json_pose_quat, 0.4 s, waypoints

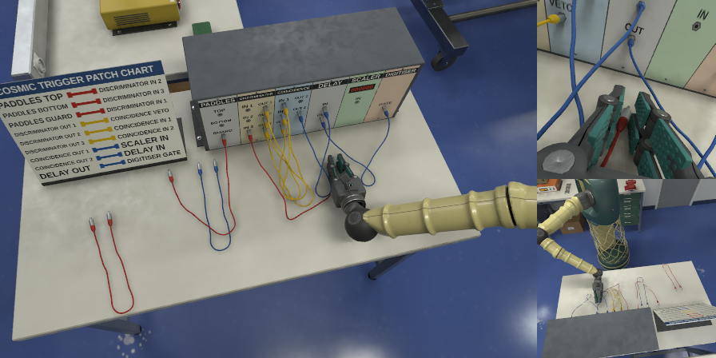R 827 -578 30, 79 -51 -34, -54 -84 0, 17. Camera 594 -68 989, 31 -31 -90, -67 -74 2
{"arm": {"position": [0.827, -0.578, 0.030], "rotation": [0.162, 0.785, -0.231, 0.551], "gripper": 0.017}}

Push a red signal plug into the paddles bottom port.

{"arm": {"position": [0.828, -0.578, 0.034], "rotation": [0.161, 0.786, -0.230, 0.551], "gripper": 0.000}}
